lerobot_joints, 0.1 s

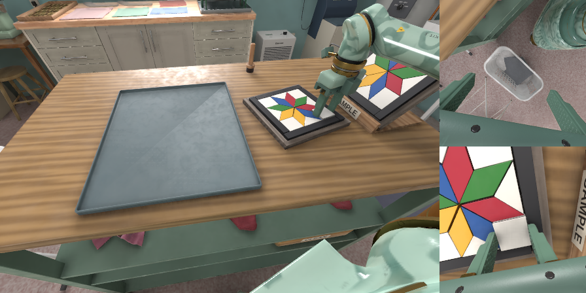R joints 95 87 -80 99 -129 117 -23, 412 -524 972, 0 -1 -100, -7 -100 1, 46. L joints 155 81 -115 139 164 -129 -149, 300 317 1082, 1 0 -100, -97 -26 -1, 110. Torso joints 277. Base. Head -28 48. Camera 161 -37 1310, 59 -31 -74, -47 -88 0
{"right_j1.pos": 94.8, "right_j2.pos": 87.4, "right_j3.pos": -80.0, "right_j4.pos": 99.1, "right_j5.pos": -128.9, "right_j6.pos": 116.7, "right_j7.pos": -23.2, "right_grip.pos": 42, "left_j1.pos": 155.4, "left_j2.pos": 80.5, "left_j3.pos": -114.9, "left_j4.pos": 139.1, "left_j5.pos": 164.3, "left_j6.pos": -128.6, "left_j7.pos": -149.2, "left_grip.pos": 100, "t1.pos": 276.7, "forward.pos": 0.0, "left.pos": 0.0, "turn_left.pos": 0.0, "pan.pos": -28.1, "tilt.pos": 48.0}

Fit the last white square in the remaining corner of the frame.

{"right_j1.pos": 94.7, "right_j2.pos": 87.3, "right_j3.pos": -80.0, "right_j4.pos": 99.0, "right_j5.pos": -128.8, "right_j6.pos": 116.7, "right_j7.pos": -23.2, "right_grip.pos": 56, "left_j1.pos": 155.4, "left_j2.pos": 80.5, "left_j3.pos": -114.9, "left_j4.pos": 139.1, "left_j5.pos": 164.3, "left_j6.pos": -128.6, "left_j7.pos": -149.2, "left_grip.pos": 100, "t1.pos": 276.7, "forward.pos": 0.0, "left.pos": 0.0, "turn_left.pos": 0.0, "pan.pos": -28.1, "tilt.pos": 48.0}
